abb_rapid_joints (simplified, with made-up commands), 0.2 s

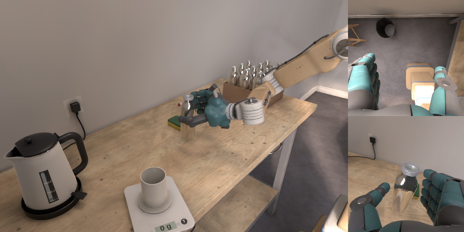R joints -17 48 123 -28 -104 166, 301 -673 1050, 10 -95 -29, -97 -16 20, 91, tips 0 -59 180, 43 57 184, 14 57 184, -14 57 184, -43 57 184. L joints 50 13 58 15 -106 98, 653 241 950, 0 0 -100, 0 -100 0, 156, tips 0 97 180, 43 -93 183, 14 -93 183, -14 -93 183, -43 -93 183. Torso joints 605. Camera 967 -87 1513, -61 -63 -48, -71 70 -2
T_ROB_R: MoveAbsJ [-17.3,48.1,123.2,-27.8,-104.4,166.2], v10, fine, tool0;
T_ROB_R: g_MoveTo 90.7;
T_ROB_R: Set_thumb [0.0,-59.3,180.4];
T_ROB_R: Set_index [42.7,57.1,183.7];
T_ROB_R: Set_middle [14.2,57.1,183.7];
T_ROB_R: Set_ring [-14.2,57.1,183.7];
T_ROB_R: Set_little [-42.7,57.1,183.7];
T_ROB_L: MoveAbsJ [50.3,13.4,57.8,15.4,-106.3,97.6], v10, fine, tool0;
T_ROB_L: g_MoveTo 156.4;
T_ROB_L: Set_thumb [0.0,96.6,180.2];
T_ROB_L: Set_index [42.7,-93.4,183.4];
T_ROB_L: Set_middle [14.2,-93.4,183.4];
T_ROB_L: Set_ring [-14.2,-93.4,183.4];
T_ROB_L: Set_little [-42.7,-93.4,183.4];
Set_torso [604.9];

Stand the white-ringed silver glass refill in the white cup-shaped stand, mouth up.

T_ROB_R: MoveAbsJ [-17.6,50.1,121.2,-25.9,-103.0,167.7], v80, fine, tool0;
T_ROB_R: g_MoveTo 90.1;
T_ROB_R: Set_thumb [0.0,-60.2,180.4];
T_ROB_R: Set_index [42.7,55.5,183.7];
T_ROB_R: Set_middle [14.2,55.5,183.7];
T_ROB_R: Set_ring [-14.2,55.5,183.7];
T_ROB_R: Set_little [-42.7,55.5,183.7];
